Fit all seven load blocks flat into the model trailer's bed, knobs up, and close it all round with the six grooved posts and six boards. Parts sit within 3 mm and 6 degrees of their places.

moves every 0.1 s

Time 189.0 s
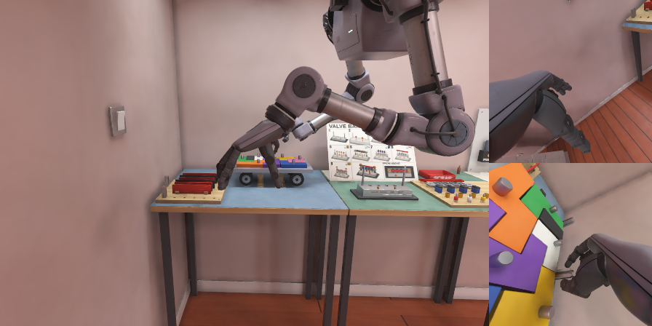C515 R536572606507587549407487535012t515527624i522566626m505543570r489541563l473539555e628497569 L506545395501600491600498491096t515512623i526395624m505394625r484394622l460398603e607519400

Rr500500503l500499504
Rr500500502
hold
R500499500m500500501
R500492500
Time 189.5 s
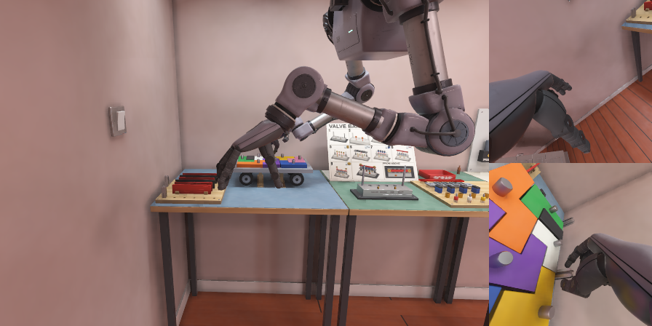C515 R536572606507587549407487535012t515527624i522566626m505543574r489540566l473538559e628497569 L506545395501600491600498491096t515512623i526395624m505394625r484394622l460398603e607519400

R500483501
R500470501
R498461500500499500500
R492461498501495499500
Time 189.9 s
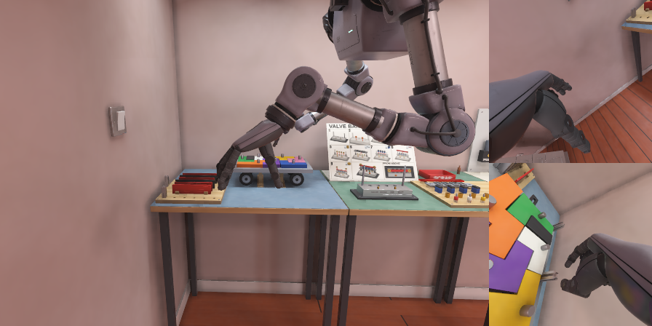C515 R536560606506587549407487534012t515527624i522566626m505543574r489540566l473538559e629486579 L506545395501600491600498491096t515512623i526395624m505394625r484394622l460398603e607519400

R484468495502492499500
R475482491502489500500
R468495489502485500500
R465505488502483500500
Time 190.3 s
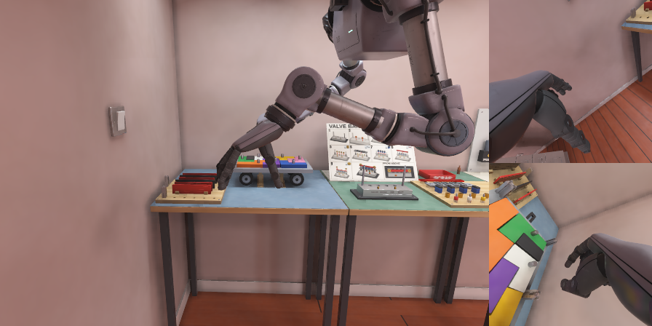C515 R525551603498586552402487518012t515527624i522566626m505543574r489540566l473538559e625483585 L506545395501600490600498491096t515512623i526395624m505394625r484394622l460398603e607519400

R463511489503482501500
R462514489503481501500
R462515488502481501500
R465513489502483502500
